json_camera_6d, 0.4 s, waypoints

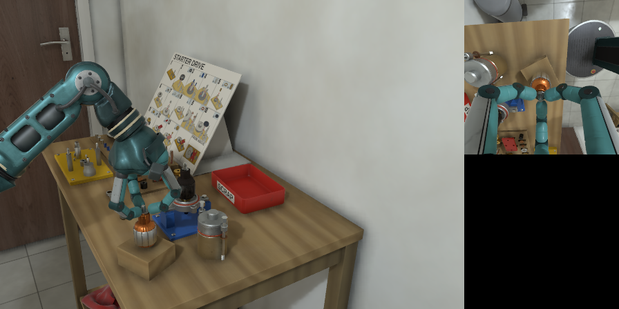R -160 105 735, -2 92 39, -100 -3 1, 14, tips 0 -18 136, 12 7 136, -12 7 136. Base. Camera 494, 2 -92 -39
{"arm": {"position": [-0.160, 0.105, 0.735], "rotation": [-0.019, 0.388, -0.922, -1.000, -0.026, 0.010], "gripper": 0.014, "thumb": [0.000, -0.018, 0.136], "index": [0.012, 0.007, 0.136], "middle": [-0.012, 0.007, 0.136]}, "base": [0.000, 0.000, 0.000]}

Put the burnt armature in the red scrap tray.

{"arm": {"position": [-0.160, 0.104, 0.735], "rotation": [-0.019, 0.388, -0.922, -1.000, -0.026, 0.010], "gripper": 0.028, "thumb": [0.000, -0.023, 0.136], "index": [0.019, 0.011, 0.136], "middle": [-0.019, 0.011, 0.136]}, "base": [0.000, 0.000, 0.000]}
